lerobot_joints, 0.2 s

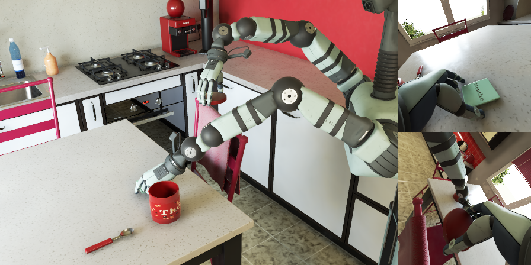R joints 137 5 55 57 29 -60 -67, 554 32 1282, -2 3 -100, 34 94 2, 79, tips 13 -8 104, 18 84 106, 3 84 106, -10 83 102. L joints 125 -6 -14 74 -5 -5 63, 723 235 1071, 39 -37 -84, -70 -72 0, 49, tips 13 3 104, 13 -81 105, 5 -36 62, -9 -34 56. Torso joints 789. Camera 355 1178 1758, 19 -87 -46, -98 -19 -4
{"right_j1.pos": 136.5, "right_j2.pos": 5.3, "right_j3.pos": 55.4, "right_j4.pos": 57.1, "right_j5.pos": 29.4, "right_j6.pos": -60.1, "right_j7.pos": -66.8, "right_grip.pos": 98, "right_thumb_x.pos": 12.6, "right_thumb_y.pos": -7.6, "right_thumb_z.pos": 104.1, "right_index_x.pos": 17.7, "right_index_y.pos": 83.5, "right_index_z.pos": 105.9, "right_middle_x.pos": 3.1, "right_middle_y.pos": 83.9, "right_middle_z.pos": 106.2, "right_ring_x.pos": -10.5, "right_ring_y.pos": 83.0, "right_ring_z.pos": 102.2, "left_j1.pos": 124.9, "left_j2.pos": -6.1, "left_j3.pos": -14.5, "left_j4.pos": 73.5, "left_j5.pos": -5.2, "left_j6.pos": -4.8, "left_j7.pos": 63.0, "left_grip.pos": 61, "left_thumb_x.pos": 12.9, "left_thumb_y.pos": 3.1, "left_thumb_z.pos": 104.5, "left_index_x.pos": 12.7, "left_index_y.pos": -80.9, "left_index_z.pos": 105.1, "left_middle_x.pos": 5.3, "left_middle_y.pos": -36.5, "left_middle_z.pos": 62.3, "left_ring_x.pos": -8.6, "left_ring_y.pos": -33.9, "left_ring_z.pos": 55.5, "t1.pos": 789.5}

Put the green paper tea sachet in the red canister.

{"right_j1.pos": 136.5, "right_j2.pos": 5.2, "right_j3.pos": 55.3, "right_j4.pos": 57.0, "right_j5.pos": 29.4, "right_j6.pos": -60.2, "right_j7.pos": -66.8, "right_grip.pos": 79, "right_thumb_x.pos": 13.3, "right_thumb_y.pos": 9.0, "right_thumb_z.pos": 106.9, "right_index_x.pos": 16.7, "right_index_y.pos": 71.1, "right_index_z.pos": 107.9, "right_middle_x.pos": 4.1, "right_middle_y.pos": 78.4, "right_middle_z.pos": 107.0, "right_ring_x.pos": -10.4, "right_ring_y.pos": 83.1, "right_ring_z.pos": 102.1, "left_j1.pos": 124.2, "left_j2.pos": -6.1, "left_j3.pos": -14.3, "left_j4.pos": 72.5, "left_j5.pos": -5.0, "left_j6.pos": -5.2, "left_j7.pos": 63.2, "left_grip.pos": 61, "left_thumb_x.pos": 12.7, "left_thumb_y.pos": 3.2, "left_thumb_z.pos": 104.2, "left_index_x.pos": 12.7, "left_index_y.pos": -81.6, "left_index_z.pos": 104.7, "left_middle_x.pos": 5.3, "left_middle_y.pos": -36.3, "left_middle_z.pos": 62.8, "left_ring_x.pos": -8.6, "left_ring_y.pos": -33.9, "left_ring_z.pos": 56.0, "t1.pos": 789.5}
